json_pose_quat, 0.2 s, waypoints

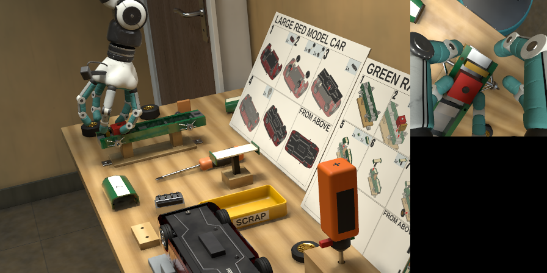R 421 -59 101, -36 1 -93, 31 95 -11, 68, tips 0 -43 146, 40 -13 146, 24 34 146, -25 35 146, -41 -14 146. Base. Camera 215 -1505 628, 26 89 -38, 94 -33 -11
{"arm": {"position": [0.421, -0.059, 0.101], "rotation": [0.181, -0.162, -0.970, 0.025], "gripper": 0.068, "thumb": [0.000, -0.043, 0.146], "index": [0.040, -0.013, 0.146], "middle": [0.024, 0.034, 0.146], "ring": [-0.025, 0.035, 0.146], "little": [-0.041, -0.014, 0.146]}, "base": [0.000, 0.000, 0.000]}

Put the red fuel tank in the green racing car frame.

{"arm": {"position": [0.419, -0.058, 0.103], "gripper": 0.077, "thumb": [0.000, -0.048, 0.146], "index": [0.045, -0.015, 0.146], "middle": [0.028, 0.039, 0.146], "ring": [-0.029, 0.039, 0.146], "little": [-0.046, -0.015, 0.146]}, "base": [0.000, 0.001, 0.000]}
